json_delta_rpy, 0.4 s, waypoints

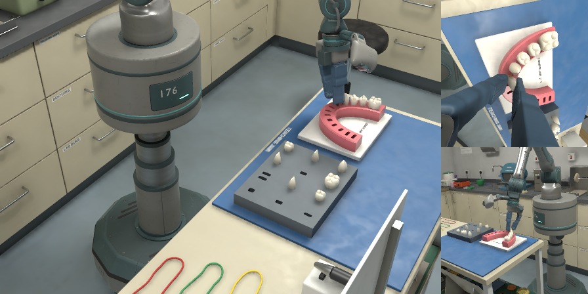R 555 271 962, 26 -4 -97, 95 -15 26, 14. Base. Camera 1408 -688 1767, -65 45 -61, 57 82 0

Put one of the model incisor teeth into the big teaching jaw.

{"arm": {"position": {"x": 0.1, "y": -0.2, "z": -16.7}, "rotation": {"roll": 0.1, "pitch": -0.1, "yaw": 0.0}, "grip": 0.10}}
